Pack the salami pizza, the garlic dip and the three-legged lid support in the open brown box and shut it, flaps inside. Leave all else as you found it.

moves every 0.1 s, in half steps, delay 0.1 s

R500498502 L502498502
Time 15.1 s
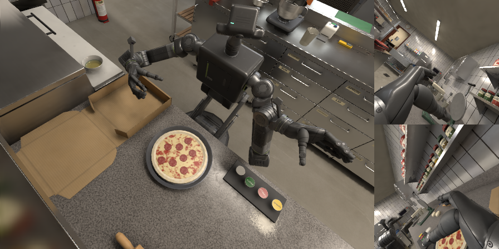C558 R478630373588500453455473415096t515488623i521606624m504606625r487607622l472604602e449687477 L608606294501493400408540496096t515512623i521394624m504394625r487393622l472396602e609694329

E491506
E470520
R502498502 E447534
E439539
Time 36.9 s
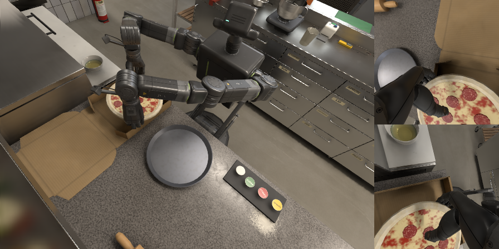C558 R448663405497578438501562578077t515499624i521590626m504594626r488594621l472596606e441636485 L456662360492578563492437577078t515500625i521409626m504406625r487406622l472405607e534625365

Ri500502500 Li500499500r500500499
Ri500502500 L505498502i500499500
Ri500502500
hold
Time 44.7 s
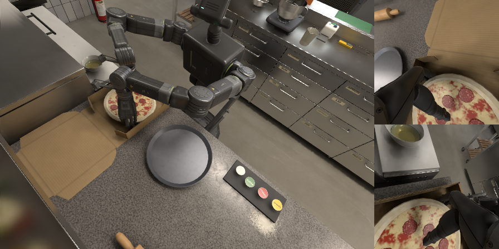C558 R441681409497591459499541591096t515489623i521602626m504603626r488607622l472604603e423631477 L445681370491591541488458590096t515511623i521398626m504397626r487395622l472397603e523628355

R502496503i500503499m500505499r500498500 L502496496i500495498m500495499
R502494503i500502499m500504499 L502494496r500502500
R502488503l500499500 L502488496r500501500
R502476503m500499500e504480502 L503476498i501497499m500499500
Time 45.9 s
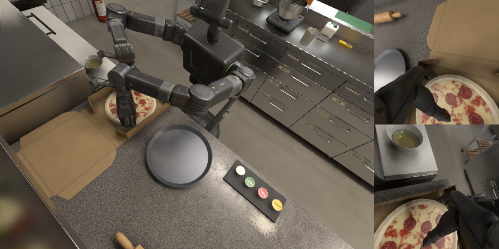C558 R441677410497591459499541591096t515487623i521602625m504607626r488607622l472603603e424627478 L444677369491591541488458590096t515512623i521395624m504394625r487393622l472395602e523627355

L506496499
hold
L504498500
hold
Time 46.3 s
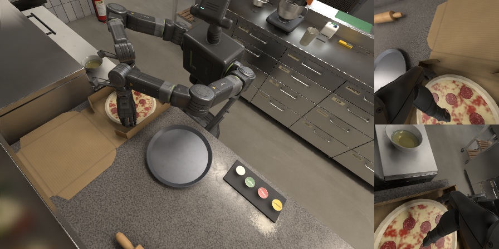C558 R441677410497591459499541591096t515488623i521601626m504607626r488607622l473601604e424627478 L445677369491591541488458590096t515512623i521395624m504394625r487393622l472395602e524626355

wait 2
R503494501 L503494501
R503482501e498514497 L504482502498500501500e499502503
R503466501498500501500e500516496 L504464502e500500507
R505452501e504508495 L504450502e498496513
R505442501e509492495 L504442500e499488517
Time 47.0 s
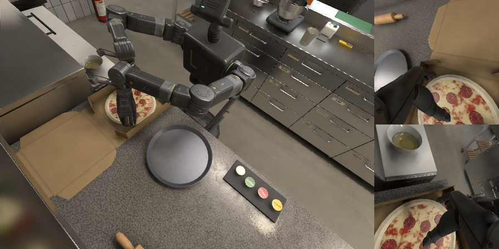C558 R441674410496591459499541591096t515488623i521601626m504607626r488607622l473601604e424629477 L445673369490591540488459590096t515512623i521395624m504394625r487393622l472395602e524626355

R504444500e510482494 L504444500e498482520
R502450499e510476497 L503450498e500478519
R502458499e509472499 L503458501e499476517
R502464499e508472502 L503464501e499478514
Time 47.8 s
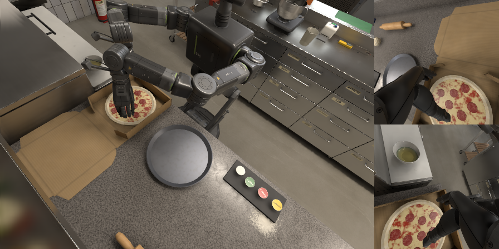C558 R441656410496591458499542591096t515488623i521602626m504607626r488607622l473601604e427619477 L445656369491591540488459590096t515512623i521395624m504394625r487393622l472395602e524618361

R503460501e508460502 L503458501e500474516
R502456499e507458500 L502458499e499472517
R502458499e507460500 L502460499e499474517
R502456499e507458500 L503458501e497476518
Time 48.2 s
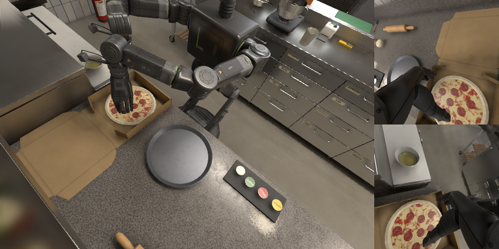C558 R441647410496591458499542591096t515488623i521602626m504607626r488607622l473602604e429609477 L445647369490591540488459590096t515512623i521395624m504394625r487393622l472395602e523611365

R502456499e507456500 L503458501e495476519
R502464499e505456501 L504466500e496478516
R504478500e503472501 L503480498e495494515
Le493506511
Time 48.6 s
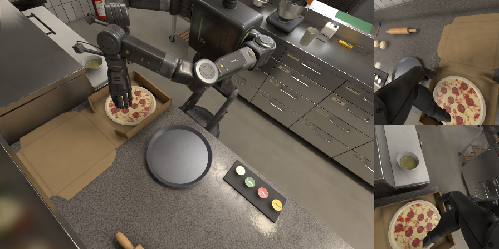C558 R441641410496591458499542591096t515488623i521602626m504607626r488607622l472602604e430603478 L445641369490591540488459590096t515512623i521395624m504394625r487393622l472395602e523608367

R503498501502500499500
L503496501500500500500
hold
R504496500
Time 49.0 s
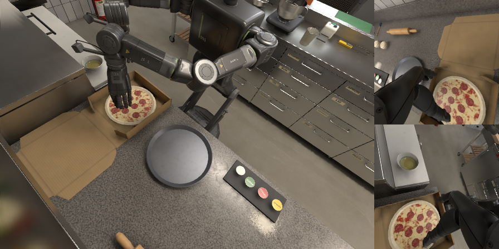C558 R441640410497591459499541591096t515488623i521602626m504607626r488607622l472602604e430602478 L445640369491591540488459590096t515512623i521395624m504394625r487393622l472395602e522609369

hold
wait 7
Li501500500r500507501l500501501
Li502500500m501500500r500533498l502518507
Lm502500500r502561474l505549500
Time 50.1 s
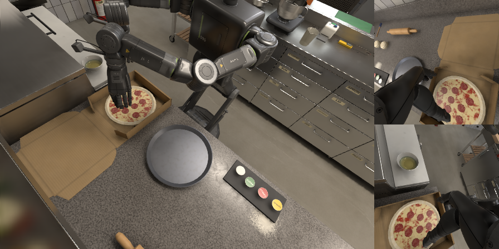C558 R441640410497591459499541591096t515488623i521602625m504607626r488607622l472602603e430602478 L445640369491591540488459590096t515512623i521395624m504394625r487395622l472396602e522609369

Lr502555453l507563474
Li501498499r504531452l505544454
Ll504516459
Lr500501491l500501480
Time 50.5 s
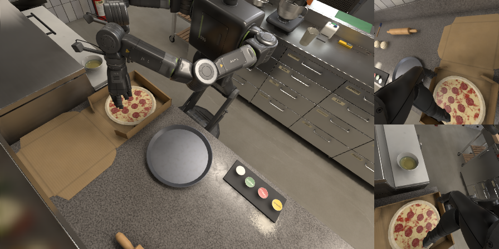C558 R441640410497591459499541591096t515488623i521602625m504607626r488607622l472603603e430602478 L445640369491591540488459590096t515512623i523397625m506394625r490459579l478461581e522609369

Lr500500494l501500494
Lr500499496l501500498
Ri499504499m500496500
Ri498504498m499478496r500484501l500498501 Lr500500499l500499499
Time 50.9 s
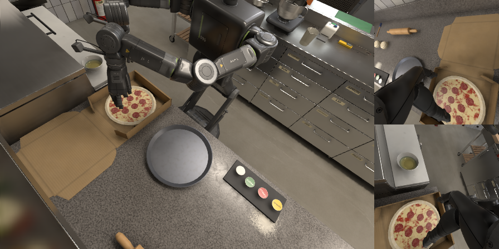C558 R441640410497591459499541591096t515488623i521602625m504607626r488607622l472603603e430602478 L445640369491591540488459590096t515512623i523398626m506394625r490460567l479462561e522609369

Ri496503498m500452481r500456492l503470506
Ri495501499m502445458r502438465l506443491
Rm503462455r502452448l507441462
Rr502478458l503467453
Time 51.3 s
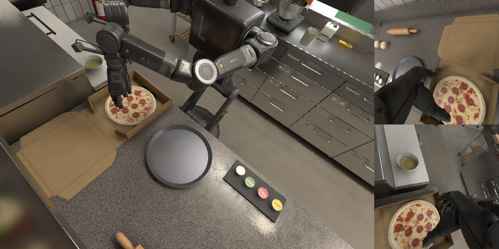C558 R441640410497591459499541591076t515488623i516606623m505551596r488550601l476557604e430602478 L445640369491591540488459590096t515512623i523398626m506394625r490460566l479461560e522609369

hold
Rm500500496l500501489
Rm500500498r500500498
Rr500500498l501500498
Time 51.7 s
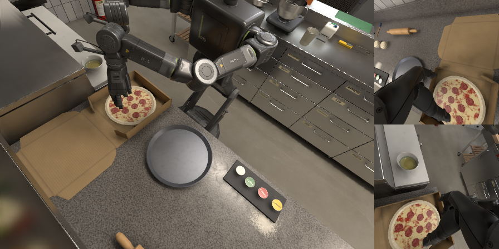C558 R441640410497591459499541591072t515488623i515606623m506544575r490539570l478538562e430602478 L445640369491591540488459590096t515512623i523398626m506394625r490460566l479461560e522609369

Rt500508502i500491502r500501496l500501497 L507498496t500492502i501500500m500504501
R502498503499506498500t500513502i500485502e499496505 L521502485499502503500t500486502i501506500m500510501
R500500507497512495500t500516501i500483501e498490515 L541508471498502504500t500484501i500509499m500513500e540510450
R497500511496518493500t500512500i500487500e496484524 L564516455496502505500t500488500i500508499m500511500e567506425
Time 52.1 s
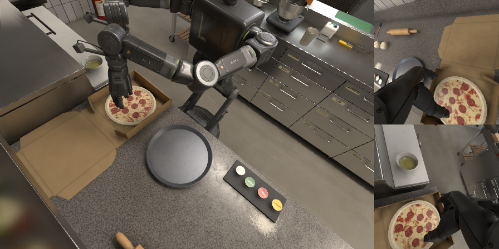C558 R441640410497591458501542591057t515497625i515594625m506544574r490540566l478539559e430601478 L447640367490591540489459591085t515502625i524403627m506400626r490460566l479461560e523610367

R494500513496522493500t500509500i500488500e496480528 L578518444494504506500t500497500i500508499m500511500e586488413
R493504516495528491500t500511500i500487500e496484533 L589524435494504506500t500497500i500505500m500505500e603488412
R491504520493532488500t500512500i500488500e497494537 L594524432494504506500i500504500m500504500e605496423
R490504522493536485500t500510500i500495500e495504538 L598524429492504507500t500492500i500501501m501500500r500500499e607512433
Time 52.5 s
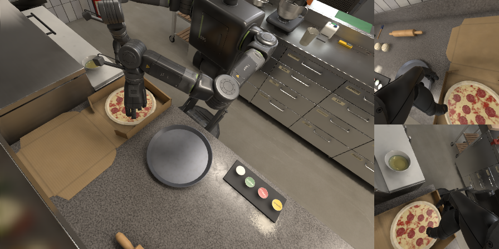C558 R439641413495589456521544587031t515513625i515576625m506544574r490540566l478539559e429598485 L464645354487592536493463593066t515494625i524413625m506412625r490460566l479461560e544609347

R488504523493536485500t500499500 L596526431492504507500t500499500i500501500m500502500r500500499e607522445
R487504522492536486500t500506499i501490499m500500499r500500499l501500499 L596524431492504507500t500496500i500504500m500503500
R489504521492536486500t500500499i500498500m499500500r501500500l501500500 L596526431494506506500t500503500i500501500m500501500r500500501
R490506522492536486500t500505500 L598524429492506507500
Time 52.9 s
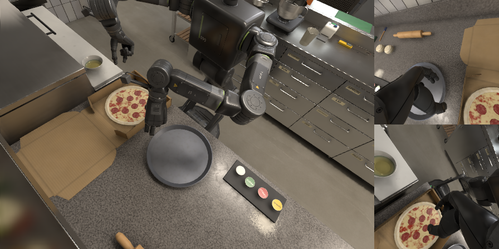C558 R436642417492588453546545576022t515519624i516569625m506543574r490540566l479539559e428600493 L482651340484593532498468595060t515490625i524415626m506414625r490460566l479461560e566614338

R490504522493536485500t500508499i500495499m500500499r500500499 L599524431492504507500
R488506523494536487500t501519496i502483495m501500497r499500497l500500498 L601520432492504507500e618508487
R489504521493536485500t500501500i499500500m501500500r499500500l500500501 L601520435492504507500e619510496
R487504522492536486500t500495501i499508501m500500502r500500501l500500501 L602518436492504507500e617512504
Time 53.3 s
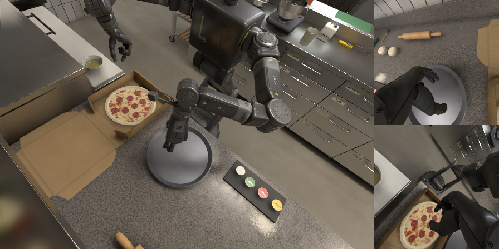C558 R434643421489587452565543563006t516530622i517560623m507543572r490540564l479539558e428602499 L498655328481594528502472596064t515493625i524414626m506414625r490460567l479461560e584616335

R488506523492536486500 L602518441492504507500e615508512
R488506523493536488500 L605514441492504507500
R488504523493536485500 L608514442492504507500
R489504521493536485500 L607512445492504507500
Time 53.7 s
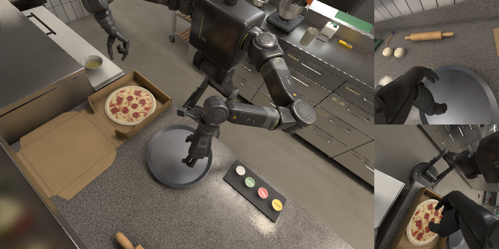C558 R431645425484586451583538540021t515522624i515572625m506543575r490540566l479539560e429605510 L521659315476594523506477597064t515493625i524414626m506414625r490460567l479461560e612617338

R487506522492536486500 L607512445492504507500
R487506522493536488500 L609510448492504507500
R487506522493536488500 L610508450492504507500
R487504522492536486500 L613506451492504507500
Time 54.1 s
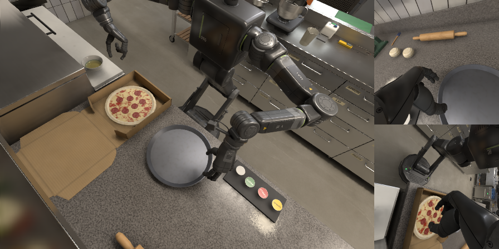C558 R428646429480585451593532516021t515522624i515572625m506543575r490540566l479539560e431607518 L542662304472594520510482598064t515493625i524414626m506414625r490460567l479461560e632613347

R488504523492536486500 L612504453492504507500
R487504522493536485500 L613504455492504507500
R487506522493536485500 L614502457492504507500
R486506520492536486500 L614502457492504507500
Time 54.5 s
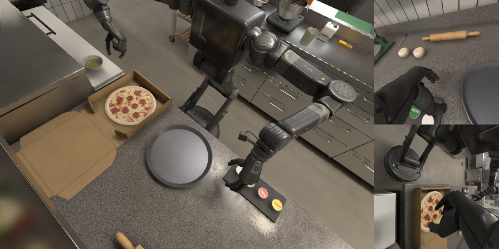C558 R426647432476585452597524494021t515522624i515572625m506543575r490540566l479539560e434608525 L561663296469594516513487598064t515493625i524414626m506414625r490460567l479461560e643607355

R485506521492536486500 L614502457492504507500
R485506521492536486500 L614504457492504507500e534478540
R487506522492536486500 L613502455492504507500e528488535
R486506520492534486500 L611502456492504507500
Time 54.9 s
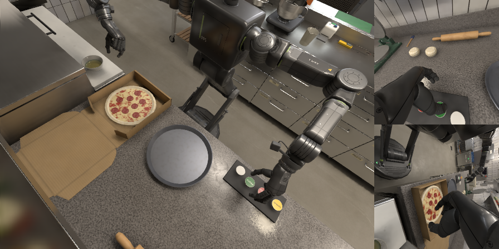C558 R424648437473584454594514470021t515522624i515572625m506543575r490540566l479539560e437609533 L583663287465593513516493598064t515493625i524414626m506414625r490460567l479461560e652601364

R485504518494534487500 L610504457491504505500
R487506517496530489500 L608514458491504505500
R489506513496526489500 L601522458493504504500
R491504512495522491500 L583534459
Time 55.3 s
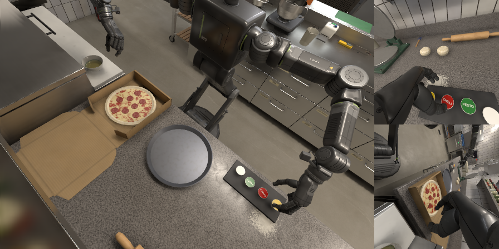C558 R421650441470585457585504448021t515522624i515572625m506543575r490540566l479539560e442608541 L607666277461591509519499598064t515493625i524414626m506414625r490460567l479461560e655601368

R492502510496516493500 L558540468498502501500
R494502506498510497500 L526530482
L508512493
hold
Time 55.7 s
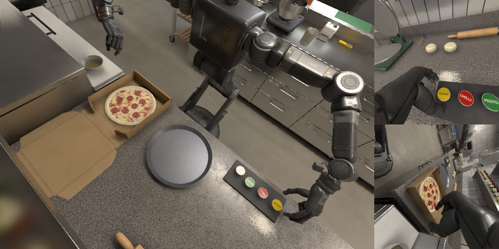C558 R420650442469585458581500441021t515522624i515572625m506543575r490540566l479539560e444608544 L615672273460591508520500598064t515493625i524414626m506414625r490460567l479461560e653604365

hold
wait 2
R497500499
R496502498 L493500500
hold
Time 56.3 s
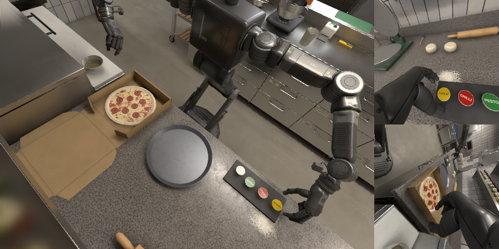C558 R420650442469585458581500441021t515522624i515572625m506543575r490540566l479539560e444608544 L615672273460591508520500598064t515493625i524414626m506414625r490460567l479461560e653604365

hold
hold
L493520500t500498500i500501500m500503500
L487542501t500497500i500500499m500502500r500500499
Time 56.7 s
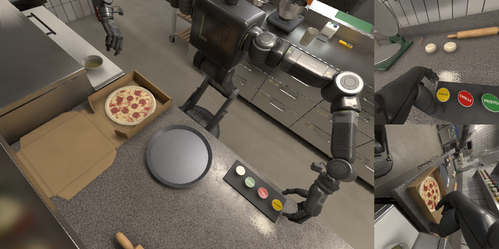C558 R420650442469585458581500441021t515522624i515572625m506543575r490540566l479539560e444608544 L614672273460591508520500598064t515493625i524414626m506414625r490460567l479461560e653604365

L484550500t500485499i500506500m500507499r500500498l500500498
L487540501t500498500i500502500m500502500r500500499l501500500
L488532500t500491499i500506500m500506499r500500499l500500499
L491526501t500505500i500499500m500498500r500500501l500500501
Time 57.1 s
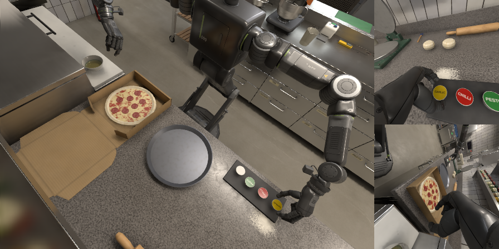C558 R420650441469585458581500441021t515522624i515572625m506543575r490540566l479539560e444608544 L612681273460591508520500598052t515485624i524418626m506419625r490460565l479461559e650606362

L494516501t500504500
hold
hold
Lm500498501
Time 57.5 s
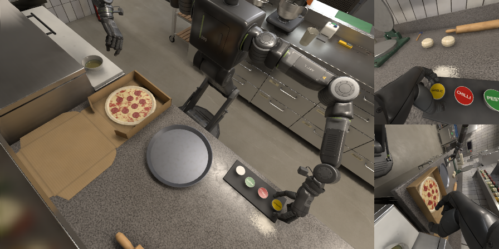C558 R420650442469585458581500441021t515522624i515572625m506543575r490540566l479539560e444608544 L611684273460591508520500598056t515488624i524417626m506419624r490460566l478461559e649606361

R497500499 Lm500498501
Lt500494500i500505500m500505501
Lt500488500i500511500m500510501
Lt500488500i500512500m500512501
Lt500499500i500501500m500501500
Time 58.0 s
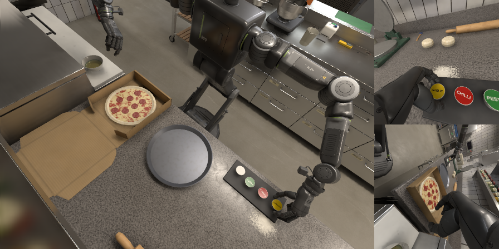C558 R420650442469585458581500441021t515522624i515572625m506543575r490540566l479539560e444608544 L611683273460591508520500598038t515479625i524426626m507426626r490460566l478461559e649606361

Lt500496499i500502499m499502499r500500499l501500499
Lt500492499i500503499m499503499r500500497l501500497
L498500501i500505499m499505499
L498496501t501493499r500500497
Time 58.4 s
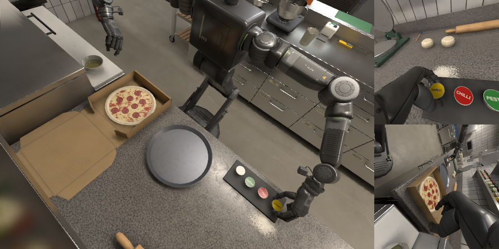C558 R420650442469585458581500441021t515522624i515572625m506543575r490540566l479539560e444608544 L611683273460591508520500598036t515478624i524427625m506426625r490460564l479461558e649606361

L498486501i499505499m500506499r500500497l501500498
L497474499i499504500m500505500l501500498
L499460498t500495499i499503500m500503500r500500497l500500498
L500450500i500502500l500500498
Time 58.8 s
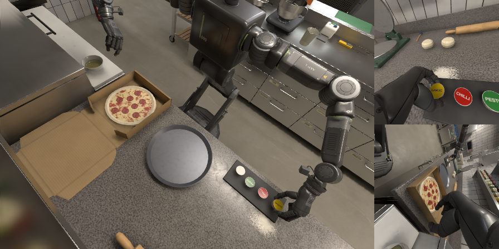C558 R420650442469585458581500441021t515522624i515572625m506543575r490540566l479539560e444608544 L611681273460591508520500598035t516478624i524428625m506428625r490460561l479461555e650606362

L498454501r500499498l500499498
L498472501
Le505504504
Lt499495499r499498499
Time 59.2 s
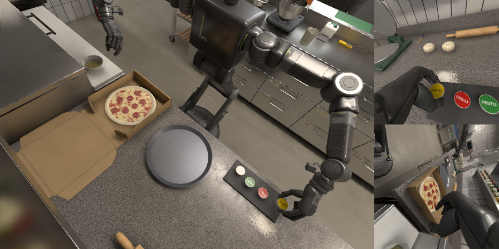C558 R420650442469585458581500441021t515522624i515572625m506543575r490540566l479539560e444608544 L611674273460591508520500598035t515478624i524428625m506428626r490460559l479460553e652604364

hold
hold
L468492505
L439484511
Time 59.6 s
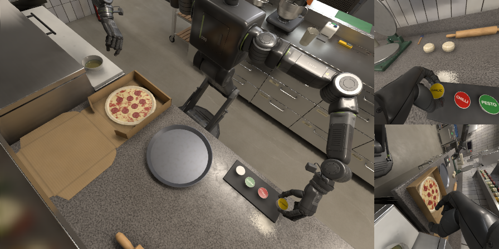C558 R420650442469585458581500441021t515522624i515572625m506543575r490540566l479539560e444608544 L610674274460591508520500598035t515478624i524428625m506427626r490458558l479460553e652605364

L407480521
L395480531
L385486541
L383490547
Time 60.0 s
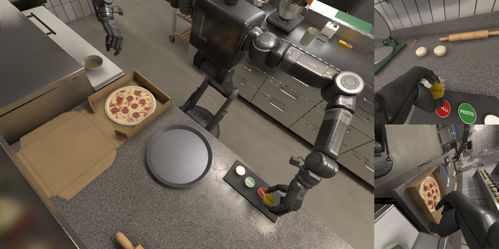C558 R420650442469585458581500441021t515522624i515572625m506543575r490540566l479539560e444608544 L591671279460591508520500598035t515478624i524428625m506427626r490458558l479460553e652603364

L383492550t501493499i499503500m500504499
L385492549t501492499r500499499l500499499
L387492549i499504499m500505498r500499498
L387492549l500499499
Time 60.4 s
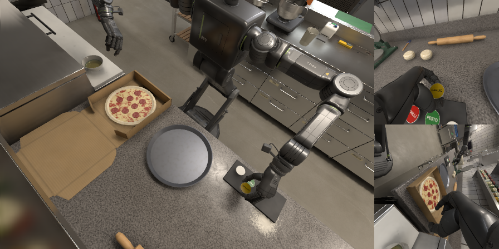C558 R420650442469585458581500441021t515522624i515572625m506543575r490540566l479539560e444608544 L571669288460591508520500598035t515478624i523428626m506427625r490458558l478459552e650604361

L387492549
L387494552t500493499i500502500m500503499l500500499
L389494555t500494499l501500500
L392494561r500500501
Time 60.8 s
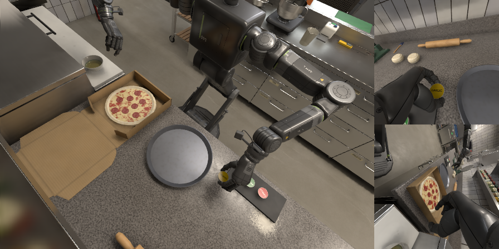C558 R420650442469585458581500441021t515522624i515572625m506543575r490540566l479539560e444608544 L549668298460591508520500598035t515478624i523429625m506428625r490457557l478458551e643608355

L395492566l501501501e442520458
L397494569e435518458
L400494574e429520459
L403496579e423530462
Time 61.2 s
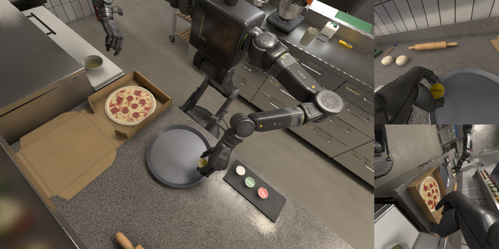C558 R420650442469585458581500441021t515522624i515572625m506543575r490540566l479539560e444608544 L529667310460591508520500598035t515478624i523429626m506428625r490457558l479459552e632612347

L407496582r500501501l500500501
R500498500 L411496584
L414496587
L417496590e399524477
